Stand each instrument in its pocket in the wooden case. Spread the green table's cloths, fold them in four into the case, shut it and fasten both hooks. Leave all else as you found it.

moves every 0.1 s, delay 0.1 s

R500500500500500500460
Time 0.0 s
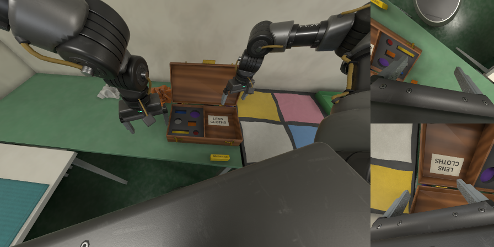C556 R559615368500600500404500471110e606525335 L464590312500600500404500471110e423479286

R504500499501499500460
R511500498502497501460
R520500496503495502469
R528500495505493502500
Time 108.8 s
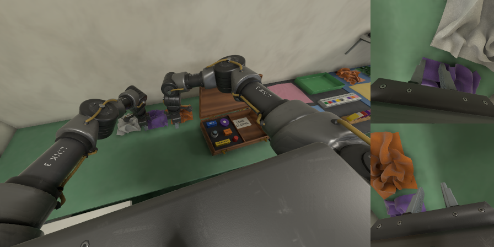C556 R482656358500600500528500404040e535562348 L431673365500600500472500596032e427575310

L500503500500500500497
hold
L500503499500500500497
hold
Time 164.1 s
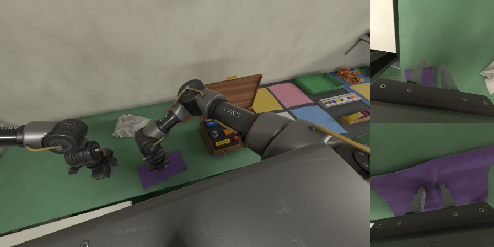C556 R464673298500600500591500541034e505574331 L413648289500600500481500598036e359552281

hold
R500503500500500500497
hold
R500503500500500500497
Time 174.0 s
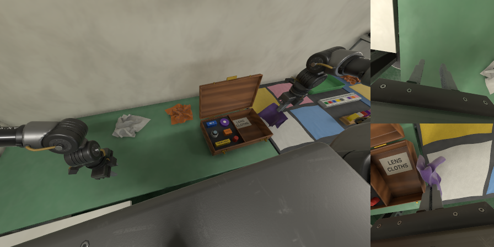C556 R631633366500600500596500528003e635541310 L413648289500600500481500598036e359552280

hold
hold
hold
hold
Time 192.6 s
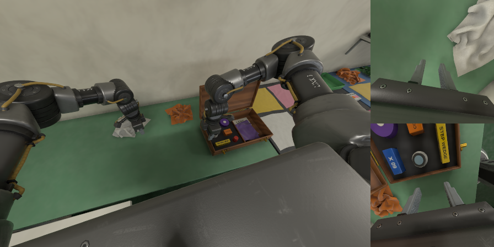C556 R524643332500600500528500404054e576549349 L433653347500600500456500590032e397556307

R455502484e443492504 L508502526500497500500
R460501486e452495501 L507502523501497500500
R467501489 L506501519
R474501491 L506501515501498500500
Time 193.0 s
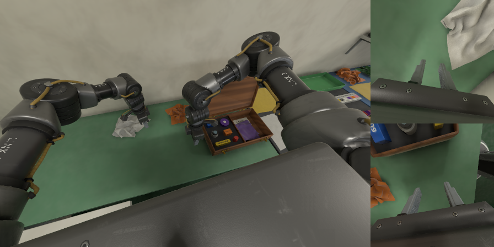C556 R505643326500600500528500404054e553547351 L436654358500600500451500587032e409557311

R482501493 L504500511
R491500496 L502500505
hold
L500500500
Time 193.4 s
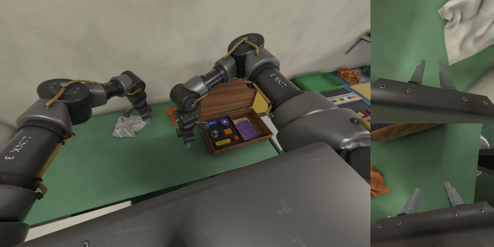C556 R497643323500600500528500404054e544548351 L438654363500600500450500587032e415559312

R500500500
hold
B500500499
B500500490
B500500473
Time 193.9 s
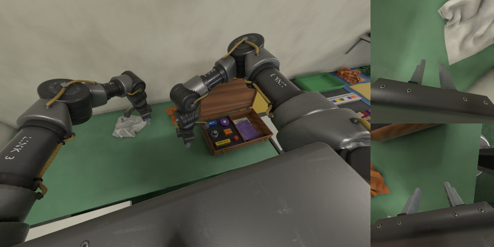C556 R497643323500600500528500404054e544548351 L438654363500600500450500587032e415559312

R502500500 L502499500 B500500455
L504499501 B500500444
B500500440
B500500445
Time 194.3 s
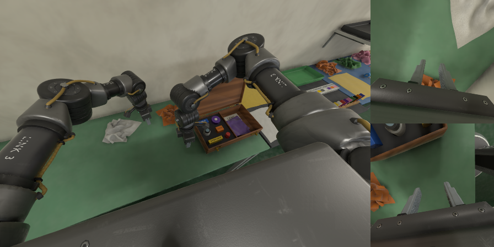C556 R497643323500600500528500404054e545548351 L439654363501600501450500587032e416559312

B500500458
B500500477
L497500499500500500500
R497500500 L497500499
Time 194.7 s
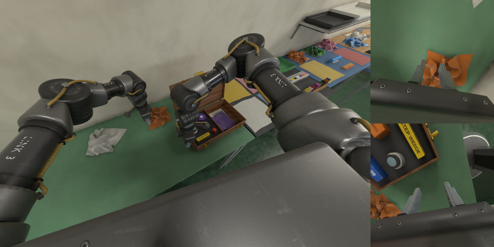C556 R497643323499600500528500404054e544548351 L438654363500600500450500587032e415559312

R498500500 L498500500
hold
hold
hold
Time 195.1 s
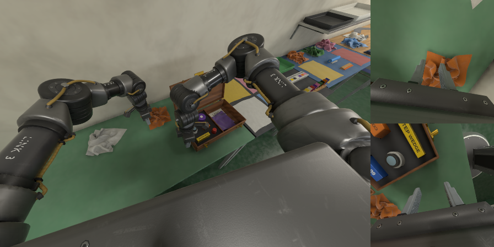C556 R497643323500600500528500404054e545548351 L438654363500600500450500587032e416559312

hold
hold
L499516503500504500500
L499533506500508500500
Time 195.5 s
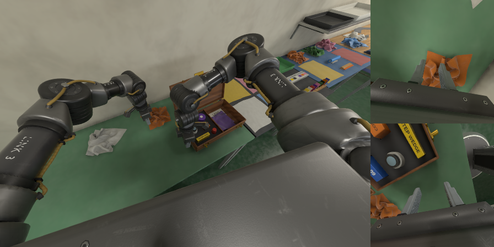C556 R497643323500600500528500404054e544548351 L438654363500600500450500587032e416559312

L500542506499508500500
L500539505500505500500
L501527502
L500513501
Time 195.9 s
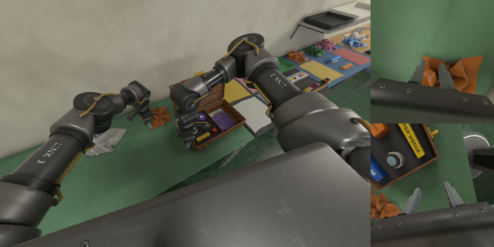C556 R497643323500600500528500404054e544548351 L438669365500600499459501591032e429571310

hold
hold
L500501500
hold
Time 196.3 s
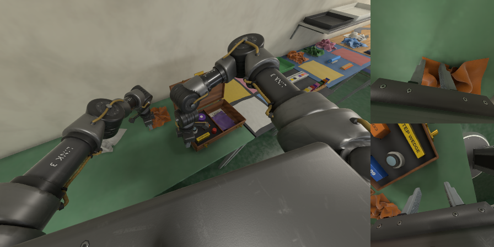C556 R497643323500600500528500404054e544548351 L438672366500600500459500591032e432575310

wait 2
L500501500500500500497
L500502500
hold
L501502499500500500497
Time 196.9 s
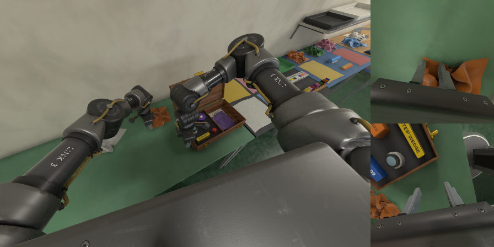C556 R497643323500600500528500404054e544548351 L438672366500600500459500591029e432575310

L500503499
L500503499500500500497
hold
L500503499499500500497
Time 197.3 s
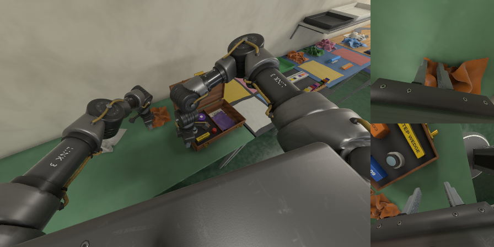C556 R497643324500600500528500404054e544548351 L438673366500600500459500591023e432575310

hold
L500502499500500500497
L500503499
L500503499500500500497
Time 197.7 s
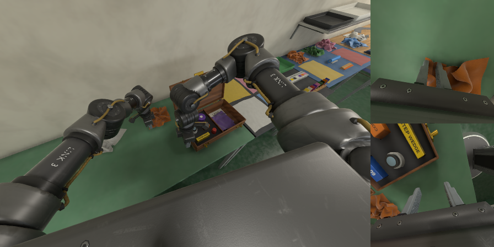C556 R497643323500600500528500404054e544548351 L438672366500600500459500591018e433575310

hold
L500503499500500500497
hold
L500503499499500499497
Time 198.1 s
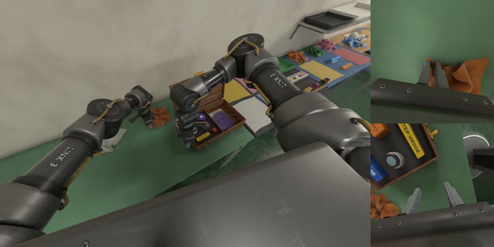C556 R497643323500600500528500404054e544548351 L438672366500600500459499591012e432575310

hold
L500502499500500500497
hold
L500503499500500500497
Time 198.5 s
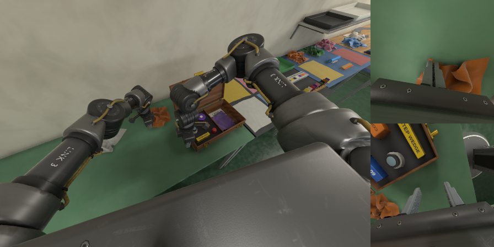C556 R497643323500600500528500404054e544548351 L438672366500600500459500591003e432575310

hold
hold
L500503499499500500507
hold
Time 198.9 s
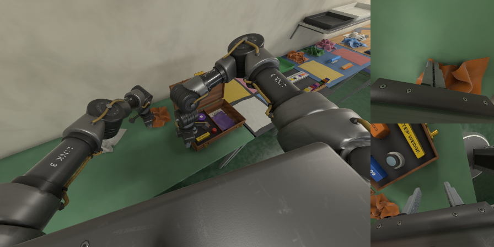C556 R497643324500600500528500404054e544548351 L438672366500600500459500591002e432575310

hold
hold
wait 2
L499501495500500500490
L498497491
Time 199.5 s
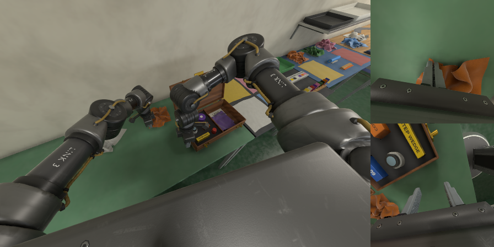C556 R497643324500600500528500404054e544548351 L438672366500600500459500591002e434576310

L497493487
L496488483500501499500
L496486477
L496485474
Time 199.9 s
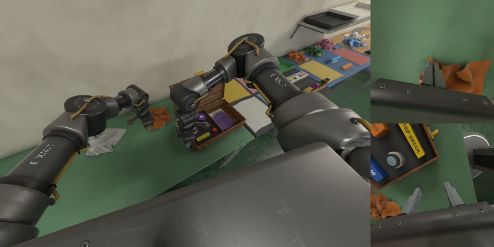C556 R497643323500600500528500404054e544548351 L437670360500600500459500591002e419571310

L497487471
L497490470
L499494469500501500500
L501496468500502500500
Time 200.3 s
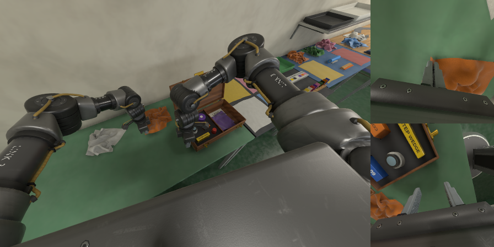C556 R497643323500600500528500404054e544548351 L435665349500600501459500591002e401566307

L503499468499503500500
L504501468499503500500
L505503468499503500500
L505503469500503500500
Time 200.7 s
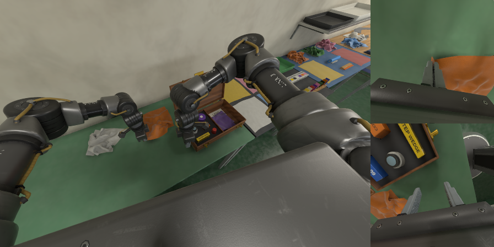C556 R497643323500600500528500404054e544548351 L436664335500600501463500593002e393567303

L505503469500504500500
L505503468499504500500
L505503469499503500500
L505503470500503500500e494503496
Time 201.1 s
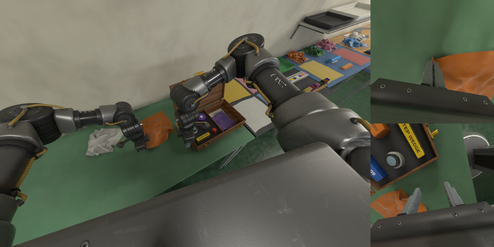C556 R497643323500600500528500404054e544548351 L438665322500600500468500595002e388569300

L504503472500503500500
L504502476
L503502482499502500500
L502501488
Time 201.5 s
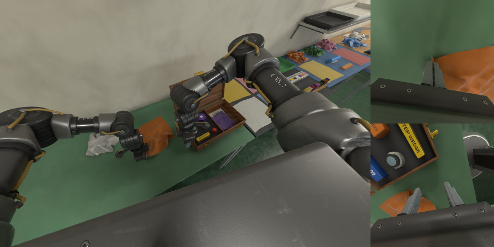C556 R497643323500600500528500404054e544548351 L440666310500600501471499596002e386571299

L501501494
hold
hold
L500499500
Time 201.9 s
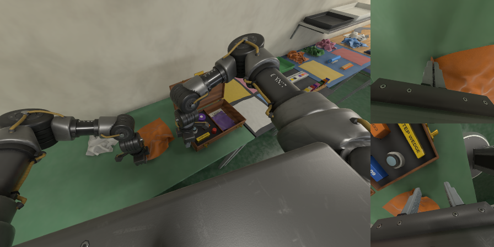C556 R497643323500600500528500404054e544548351 L440667307500600500472500596002e386572298

B500500501
B500500510
B500500527
L499500499 B500500545
R497500499 B500500556
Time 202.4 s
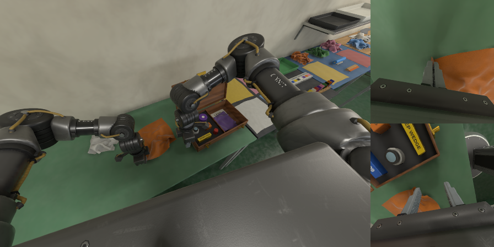C556 R497643323499600500528500404054e544548351 L440666307500600500472500596002e385572298

L497501499501500499500 B500500559
B500500554
B500500541
B500500523
